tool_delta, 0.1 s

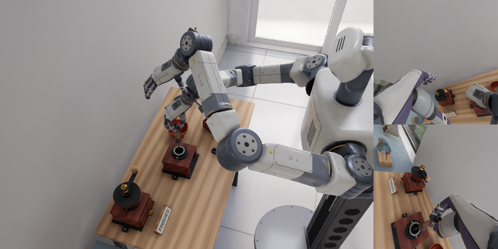R -102 1071 906, -1 100 0, -94 -1 -33, 6, tips 15 36 124, 24 52 125, 5 61 125, -10 43 56, -22 42 51. L -110 787 828, 0 100 0, 100 0 -7, 96, tips 15 12 123, 21 -106 124, 4 -106 125, -13 -107 122, -28 -104 102. Base. Camera 1333, -4 76 65, 100 6 0

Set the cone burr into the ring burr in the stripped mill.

R500499532499500501494t499515495i499496499m500488494r500500500l500500500 L500500500 B500500500
